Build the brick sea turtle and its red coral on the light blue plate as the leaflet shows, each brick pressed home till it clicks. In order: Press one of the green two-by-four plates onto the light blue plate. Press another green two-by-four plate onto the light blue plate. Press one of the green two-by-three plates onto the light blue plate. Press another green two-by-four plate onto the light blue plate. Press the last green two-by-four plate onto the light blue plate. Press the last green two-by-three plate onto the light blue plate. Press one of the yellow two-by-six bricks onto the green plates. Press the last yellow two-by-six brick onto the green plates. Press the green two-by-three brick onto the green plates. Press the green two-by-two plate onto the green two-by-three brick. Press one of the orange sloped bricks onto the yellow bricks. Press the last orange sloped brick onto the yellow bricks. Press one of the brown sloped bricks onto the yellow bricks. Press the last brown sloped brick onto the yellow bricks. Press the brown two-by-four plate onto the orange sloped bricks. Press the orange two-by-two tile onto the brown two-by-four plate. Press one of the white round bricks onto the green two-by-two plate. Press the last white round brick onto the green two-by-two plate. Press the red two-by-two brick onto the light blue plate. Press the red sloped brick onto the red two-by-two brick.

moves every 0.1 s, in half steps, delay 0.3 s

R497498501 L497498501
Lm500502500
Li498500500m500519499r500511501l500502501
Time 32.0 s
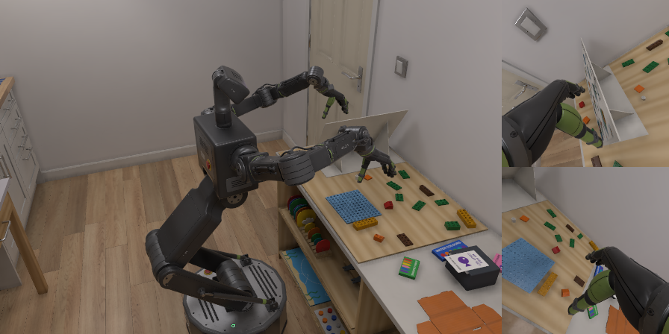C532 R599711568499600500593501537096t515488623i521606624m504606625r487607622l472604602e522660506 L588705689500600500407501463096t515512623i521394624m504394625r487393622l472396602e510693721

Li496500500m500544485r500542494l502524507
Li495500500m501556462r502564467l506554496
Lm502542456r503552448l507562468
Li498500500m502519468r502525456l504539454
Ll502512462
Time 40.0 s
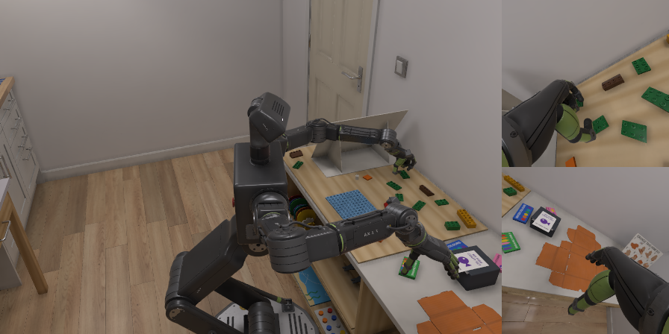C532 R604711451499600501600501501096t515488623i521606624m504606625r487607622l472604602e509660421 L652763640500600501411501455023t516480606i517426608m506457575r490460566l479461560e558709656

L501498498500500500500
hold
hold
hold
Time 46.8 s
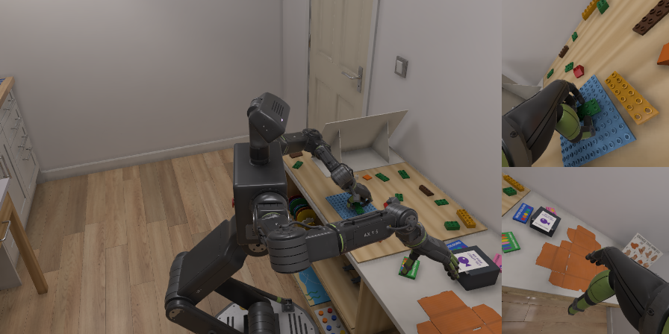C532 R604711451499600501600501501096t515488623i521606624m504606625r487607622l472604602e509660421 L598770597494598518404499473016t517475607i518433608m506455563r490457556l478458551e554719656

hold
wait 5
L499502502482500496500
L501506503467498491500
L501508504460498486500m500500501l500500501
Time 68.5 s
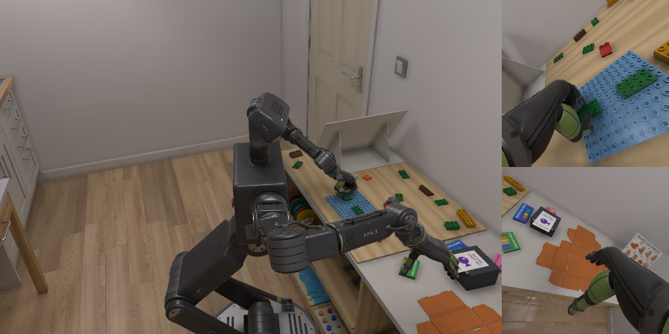C532 R604711451499600501600501501096t515488623i521606624m504606625r487607622l472604602e509660421 L590772622501600500404501471005t517468607i518439608m506456574r490460566l479461560e522709677

L499526502t501495499i501503500m500500497r500500498l500500498
L497528501t500499502i499499502m500500497r500500497l501500497
L497530503t500501503i499498503
L496532501i499496503m500500497r500500497
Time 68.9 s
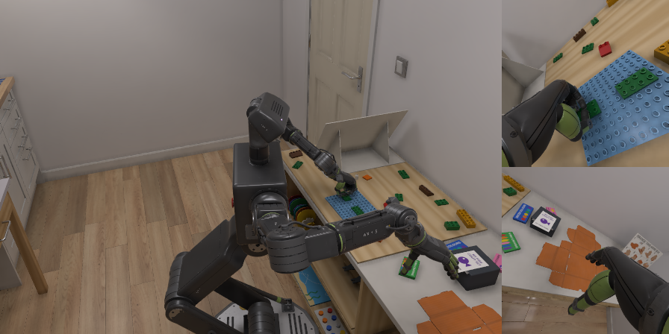C532 R603711451499600501600501501096t515488623i521606624m504606625r487607622l472604602e509660421 L591773622502600500404502471000t518462602i519446604m506457573r490460565l479461558e522710677

L495532502t500504504m500500497r500499498l500499498
Li499495505m500500498l500499499
L495530502m500500501r500499500
Lt500505505r499500502l500500502
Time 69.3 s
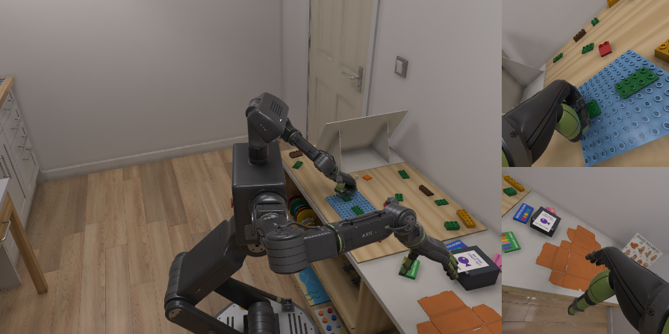C532 R603711451499600501600501501096t515488623i521606624m504606625r487607622l472604602e509660421 L591774622503600500404503471000t517460601i520446602m506456569r490460561l479460555e522711677

Lm500500503
Lr500500502l500501502
L495516502t500506505i498494505m500500502
L495490502t500509504i498488506m500500502r500500502l500500501
L496468501t499515505i497483505m500500502r500500502l500500502
L499456502t499516502i498485502m500500502r500500502
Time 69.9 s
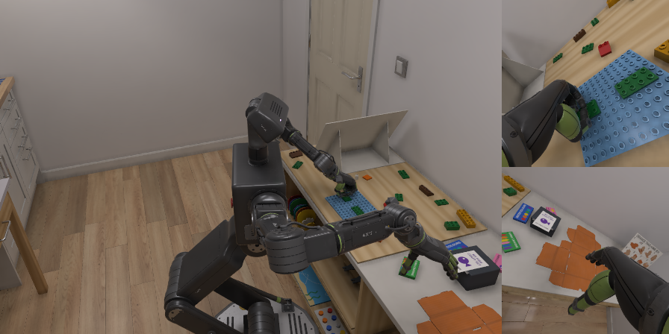C532 R603711451499600501600501501096t515488623i521606624m504606625r487607622l472604602e509660421 L591774622503600500404503471000t517461602i520445603m506456571r490459563l479460557e522710677

L517458500500504500500t500510501m500500502r500500502
L548470495500510500500t500506500
L581482492500518500500l501500501
L604492492500526500500
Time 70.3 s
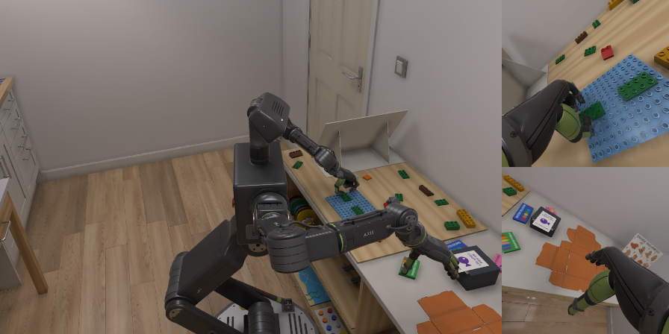C532 R603711451499600501600501501096t515488623i521606624m504606625r487607622l472604602e509660421 L592767622501600500404501472021t516478606i517427608m506457573r490459565l478461559e522708677

L619496492500532500500e565512472
L620498491500534500500
L619498492500536500500
L619498492498536499500
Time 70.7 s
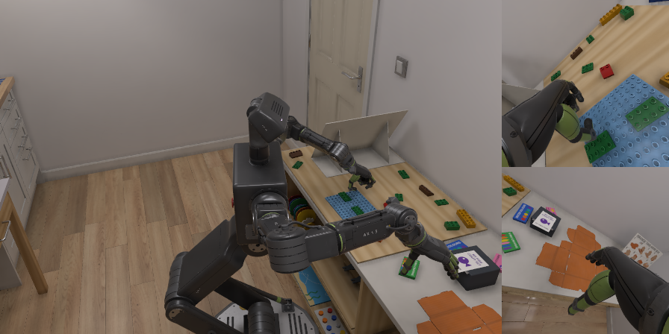C532 R604711451499600501600501501096t515488623i521606624m504606625r487607622l472604602e509660421 L613765620500600500401500490023t517480606i517426608m506457574r490459566l479461560e533711672

L613500492499532497500
L600504492501526498500
L573514496501518498500
L541522497501510498500
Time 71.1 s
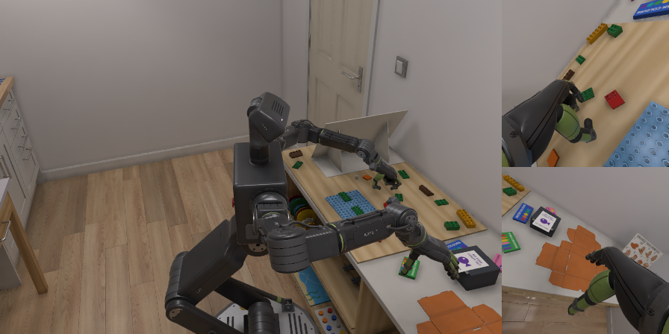C532 R604711451499600501600501501096t515488623i521606624m504606625r487607622l472604602e509660421 L638765618499600500401499515024t517480606i517426608m506456574r490459566l479461560e549714662

L515524501501504498500
hold
hold
L499498502
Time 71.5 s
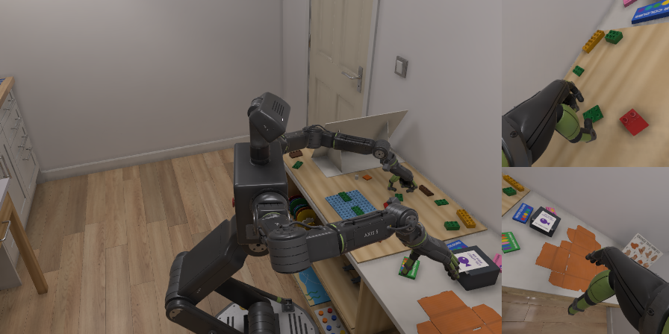C532 R604711451499600501600501501096t515488623i521606624m504606625r487607622l472604602e509660421 L649769617499600500403499524024t517480606i517426608m506456574r490459566l479461560e556716655

hold
hold
L496518505e499500502
L494536506500502500500
L495536507
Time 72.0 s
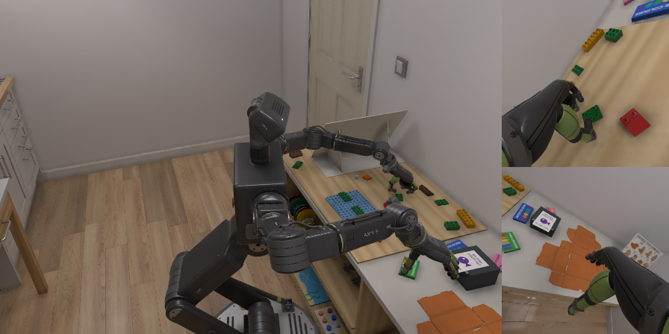C532 R604711451499600501600501501096t515488623i521606624m504606625r487607622l472604602e509660421 L649769617500600500403500524024t517480606i517426608m506456574r490459566l479461560e556716655

L497526503
L497512501
hold
hold
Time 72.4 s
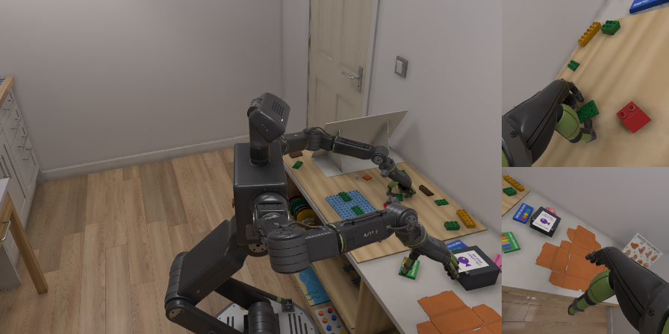C532 R604711451499600501600501501096t515488623i521606624m504606625r487607622l472604602e509660421 L649776618500600500403500525024t517480606i517426608m506456574r490459566l479461560e556718655

Lt500495500i500505500
hold
hold
Lt500497500i500505500
Lt500499500
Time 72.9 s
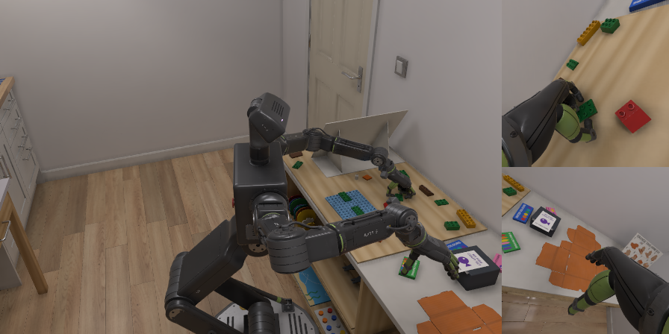C532 R604711451499600501600501501096t515488623i521606624m504606625r487607622l472604602e509660421 L648777618500600500403500525020t517478606i517429607m506456574r490459566l479461560e556718655

Lt500502500i500501500
Lt500499499i500502499m500500498r500500498l500500499
L500502500t501496498i501504498m500500497r500500497l500500497
Lt501495498m500500497
Lt501494498i501506498m500500497r500500497l501500497
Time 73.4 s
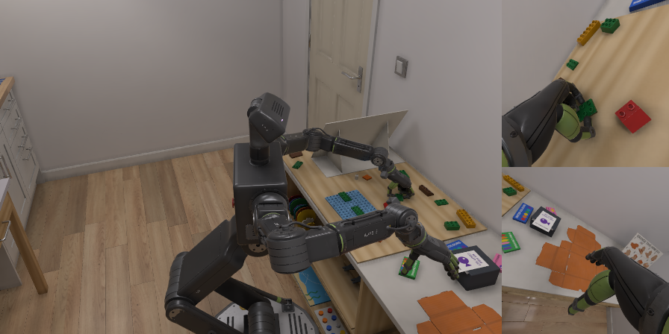C532 R604711451499600501600501501096t515488623i521606624m504606625r487607622l472604602e509660421 L648777618500600500403500525017t517477607i517432608m506457574r490459566l479461560e556718655

Lm500500497r500500497l501500498
Lm500500497l501500498
Lm500500497r500500497l500500498
L497500501
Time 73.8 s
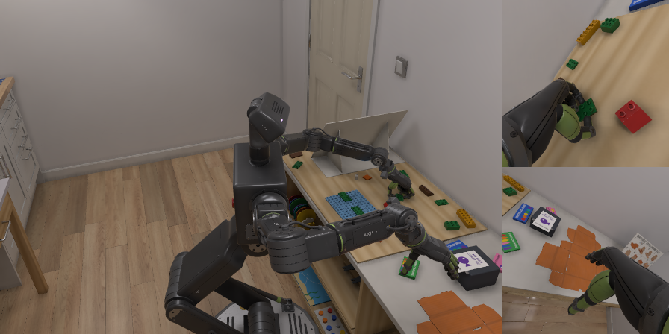C532 R604711451499600501600501501096t515488623i521606624m504606625r487607622l472604602e509660421 L649777618500600500403500525016t517475606i517433607m506456570r490460562l479460556e556719655

Lt500495498m500500497r500500497l500500498
hold
L494482500m500500497r500499498l500499498
L489448501500502500500
L465426498498512499500
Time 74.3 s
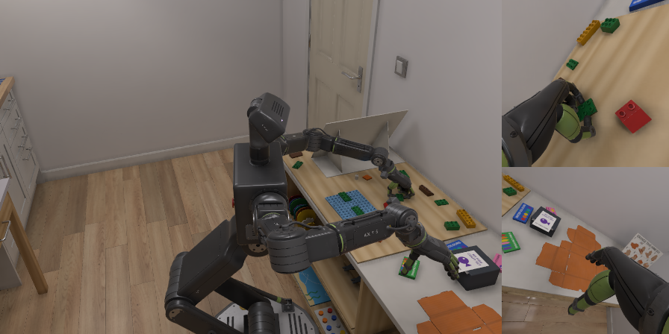C532 R604711451499600501600501501096t515488623i521606624m504606625r487607622l472604602e509660421 L649777618500600500403500525015t517475606i517432607m506456566r490460559l479460553e556719655

L423430497500530500500m500499499r499499499l500499499
L389452497500546500500
L372476496500556500500
L367494494499560502500r500499499e418478552
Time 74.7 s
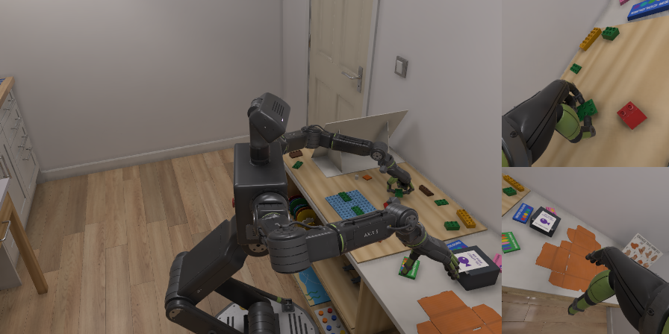C532 R604711451499600501600501501096t515488623i521606624m504606625r487607622l472604602e509660421 L643767618500600500405500531015t517475606i517432607m507456564r491459557l479459552e550714661

L367498492499564502500e422476543
L367498492499566502500e424478535
L367498492499562502500e429478528
L373508494499556502500e433478523
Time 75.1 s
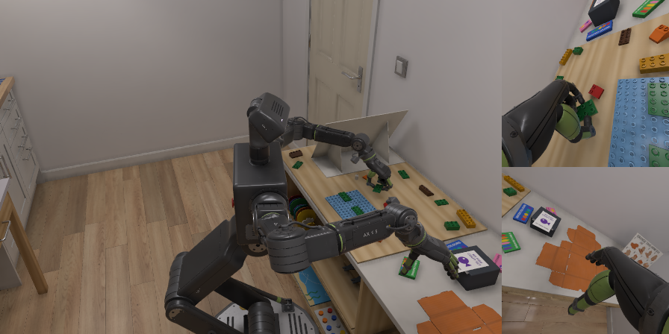C532 R604711451499600501600501501096t515488623i521606624m504606625r487607622l472604602e509660421 L616762617500600501425500566016t517475606i517432607m506455563r490458556l478459551e532709673

L387522495499548502500e444482516
L417534497499534502500e463486510
L454540497499520502500e486496504
L484530499e498506499
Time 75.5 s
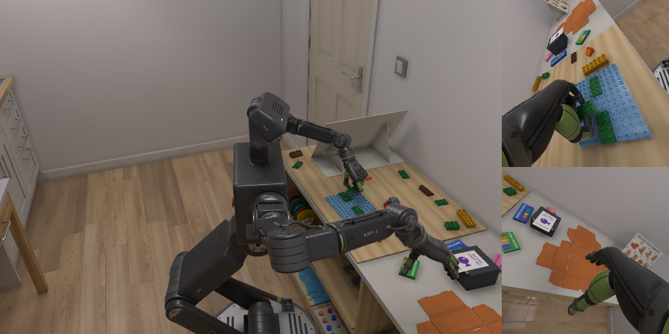C532 R603711451499600501600501501096t515488623i521606624m504606625r487607622l472604602e509660421 L590763616501600502459499591016t517475606i517432607m506455563r490458556l478459551e518705678

L496514499
L500504500
L500500500500502500500
hold
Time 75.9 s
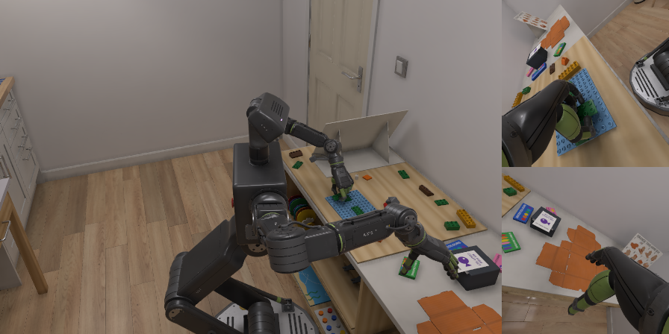C532 R604711451499600501600501501096t515488623i521606624m504606625r487607622l472604602e509660421 L581770615500600501471499596016t517475606i517432607m506455563r490458556l478459551e516705679

L500498500
hold
hold
hold
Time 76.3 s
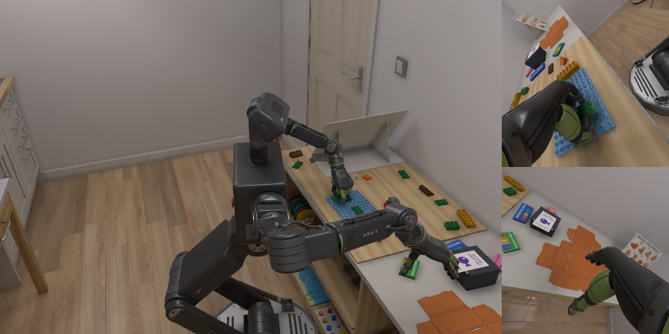C532 R604711451499600501600501501096t515488623i521606624m504606625r487607622l472604602e509660421 L581771615500600501472499596016t517475606i517432607m506455563r490458556l478459551e516705679

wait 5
L499500502499500510500
L499502502498500523500
L500502500498500525500
L501504498499500521500
L503508499499500515500
L504510501
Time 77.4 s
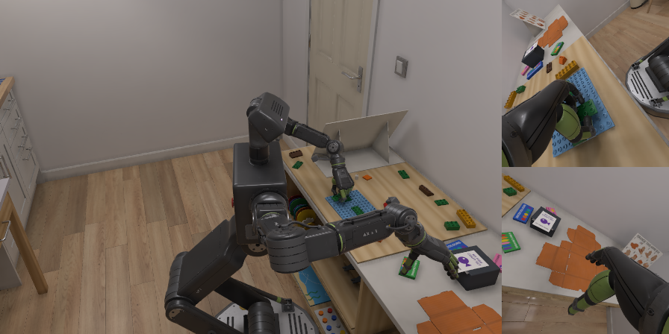C532 R603711451499600501600501501096t515488623i521606624m504606625r487607622l472604602e509660421 L581771615490599501472497596016t517475606i517432607m506455563r490458556l478459551e520707677

L501510503
L501508503
L500504500
hold
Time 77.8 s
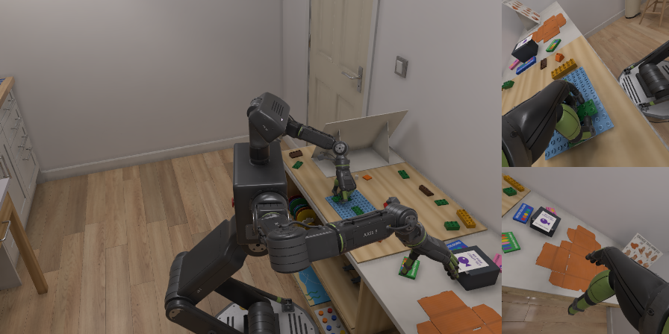C532 R604711451499600501600501501096t515488623i521606624m504606625r487607622l472604602e509660421 L581773615481598500473495596016t517475606i517432607m506455563r490458556l478459551e523709676

hold
hold
hold
L500500500
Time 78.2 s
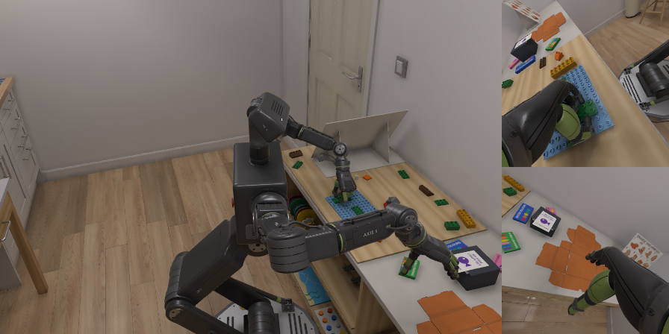C532 R604711451499600501600501501096t515488623i521606624m504606625r487607622l472604602e509660421 L581774615482598500473495596016t517475606i517432607m506455563r490458556l478459551e524709676

L500502500
hold
hold
hold
hold
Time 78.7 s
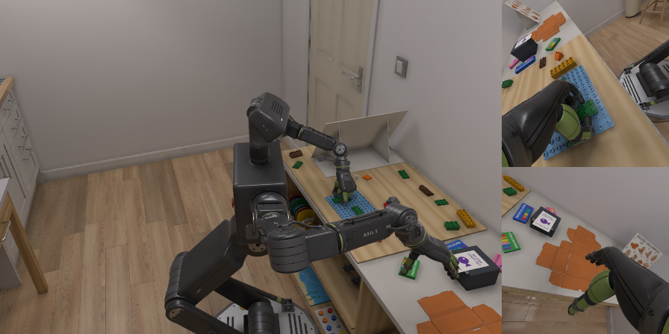C532 R603711451499600501600501501096t515488623i521606624m504606625r487607622l472604602e509660421 L581774615482598500473495596016t518475606i517432607m506455563r490458556l478459551e524709676

hold
L497498501t499497499i500503499
L498496499t499500500i500501500
L500494500t500502500i500498500
L500492500499500497500t500504500i500496500
L496486499499500489500
L494484498501498479500t500502500m500501505r500502503l501502502
L494488500500498475500m500500506r500502506l500502505
L496494501500498477500m500500506r500502506l501502505
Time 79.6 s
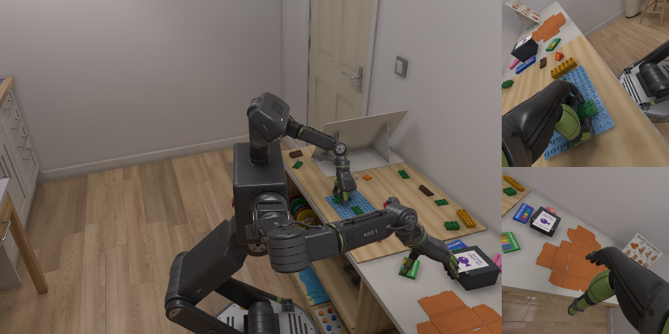C532 R604711451499600501600501501096t515488623i521606624m504606625r487607622l472604602e509660421 L581773615483599500473496596020t517477607i517430607m506455563r490458556l478459551e522708677

L499498502499500485500m500500506r500500503l500501503
L500500500500500494500m500501505r500500502l500500502
Lr500500502l500500502
Lm500500502
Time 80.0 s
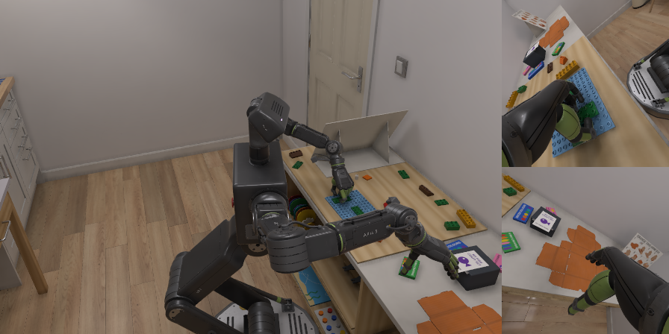C532 R603711451499600501600501501096t515488623i521606624m504606625r487607622l472604602e509660421 L581771615500600500471500596021t517478607i517428607m506456569r490460562l479461556e516705679

Lt500494500i500506500r500500503l501500503
Lt500491500i500505500
Lt500494498i501505498m500500499r500500501l501500500
Lt500499500i500504501m500500501r500500501l500500501
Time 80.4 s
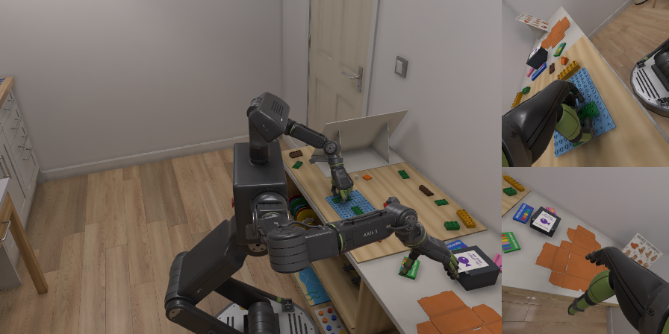C532 R604711451499600501600501501096t515488623i521606624m504606625r487607622l472604602e509660421 L581771615501600500471501596021t517478607i517429607m506457574r490460564l478461558e516705679

Lt500495500i500504501l500499500
Li500504501m500500501l500500501
Lt500498500i500504500
Lt500499500
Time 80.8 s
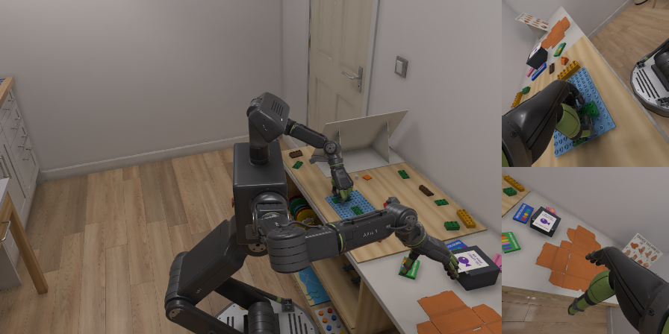C532 R604711451499600501600501501096t515488623i521606624m504606625r487607622l472604602e509660421 L581771615501600500471501596011t517472606i518435607m507457574r490460566l479461560e516705679

Lt500499500i500502500
L500504500t501495498i501507497m500500498r500500499l500500498
L500512500t500499500i500501500m499500500r500500499l500500499
L497520501t501496498i501505498m500500499l500500499
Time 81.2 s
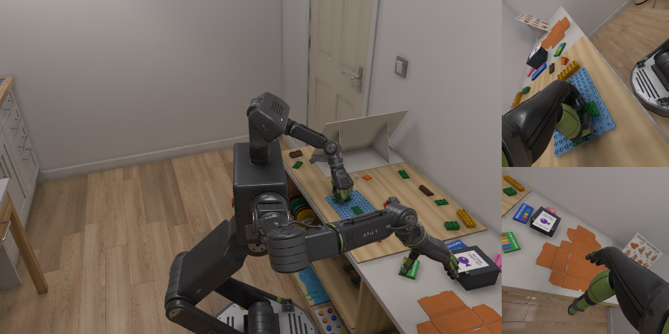C532 R604711451499600501600501501096t515488623i521606624m504606625r487607622l472604602e509660421 L581771615501600500471501596005t517468606i518439608m507457575r490460566l479461560e516705679

L497522501t500502501i499497502m500500501r500500501l500500501
L497524501i499496503r500500501
L499520504t500503503i499494503
L499522504t500503504i499494504
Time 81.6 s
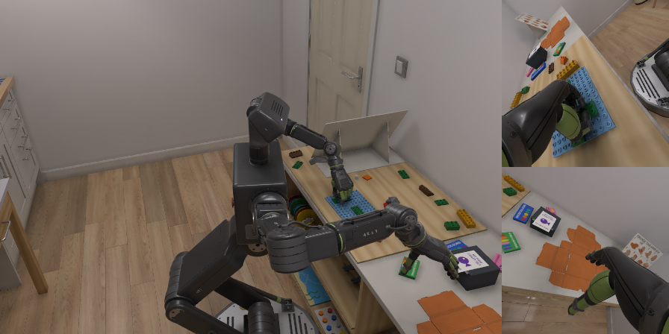C532 R603711451499600501600501501096t515488623i521606624m504606625r487607622l472604602e509660421 L581773615501600499471501596000t518464604i519443606m506457574r490460565l479461559e516706679

L499524504t500504504i499493504
Lt500505505i498493505
Lt500505506i498493506
Li498493506
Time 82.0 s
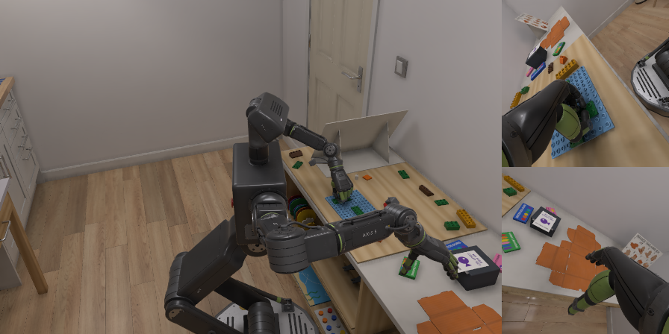C532 R603711451499600501600501501096t515488623i521606624m504606625r487607622l472604602e509660421 L581774615502600499471501596000t517464603i519442605m506457574r490460566l478461560e516706679

Lt500502503i499497503
L499520504t500501502i499498502m500500499r500500499l501500499
L499498504t500505503i499495502
L499474504t500510504i498489503
L501456503t499513502i498486501m500500501
L496452505t500510500i499489500r500500501l500500501
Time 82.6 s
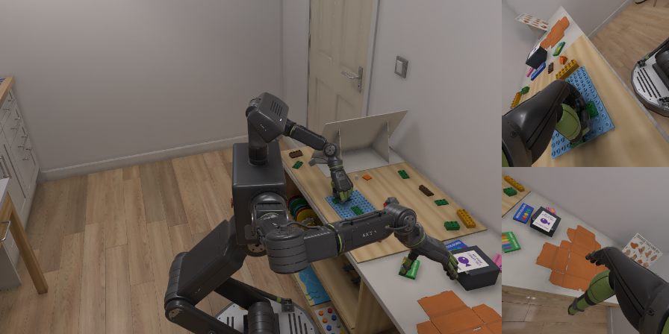C532 R603711451499600501600501501096t515488623i521606624m504606625r487607622l472604602e509660421 L581774615502600500471501596000t517464604i519442606m506457574r490460566l479461560e516706679

L481464530498494499500t499508500
L465476560500488500500t500504500
L450486584500480500500
L440494600500476500500
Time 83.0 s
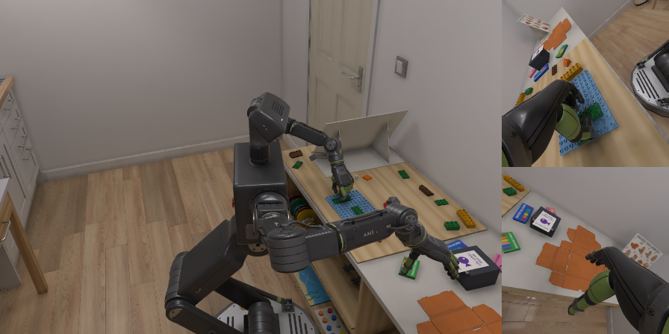C532 R604711451499600501600501501096t515488623i521606624m504606625r487607622l472604602e509660421 L581766616501600500471501596020t517477606i517427608m506457574r490460566l479461559e512702680

L438498606499472502500
L439500608499470502500e415444483
L443500609500468500500e421458479
L448498613502466501500
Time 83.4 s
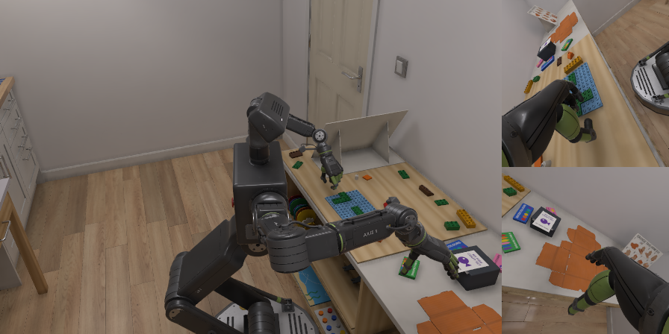C532 R603711451499600501600501501096t515488623i521606624m504606625r487607622l472604602e509660421 L570764635501600500456501590024t517480607i517426608m506457575r490460566l479461560e493688680

L456500614501466503500
L462500616499466502500
L466500617500468500500
L468500618502470501500
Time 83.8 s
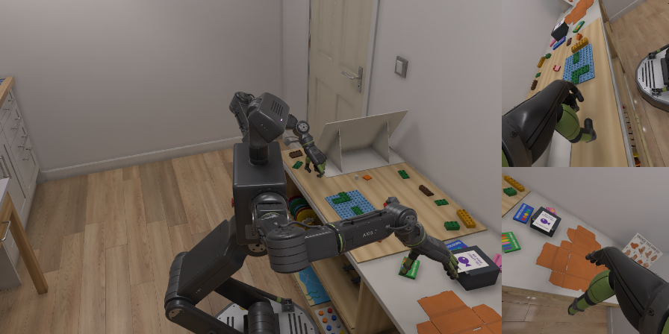C532 R603711451499600501600501501096t515488623i521606624m504606625r487607622l472604602e509660421 L558764659501600500436501577024t517480607i517426608m506457575r490460566l479461560e478680675

L473504609501474503500
L477510591501480503500
L489520557502488501500
L494526530502494501500
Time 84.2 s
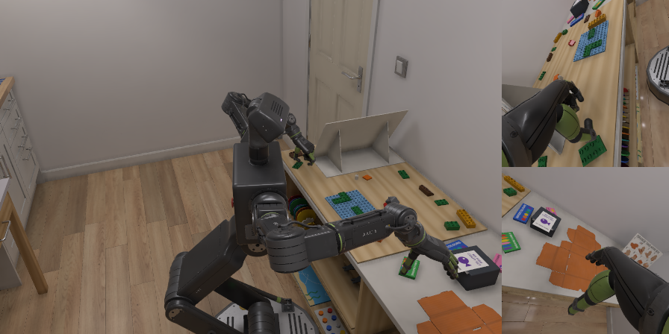C532 R603711451499600501600501501096t515488623i521606624m504606625r487607622l472604602e509660421 L551764684500600499420501560024t517480607i517426608m506457575r490460566l479461560e474681674

L499518508
L500506500500498500500
hold
hold
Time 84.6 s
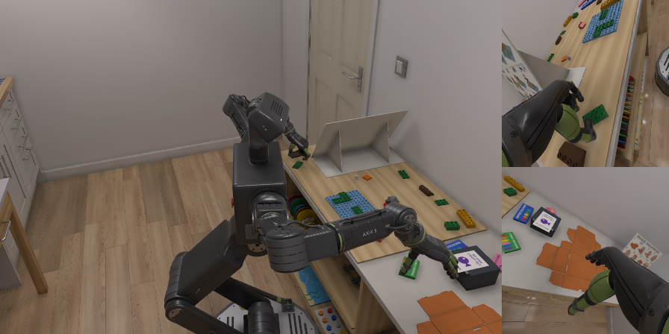C532 R603711452499600501600501501096t515488623i521606624m504606625r487607622l472604602e509660421 L548769695500600500415500553024t517480607i517426608m506457575r490460566l479461560e475684675

L503498499
hold
L503498499
L504496499
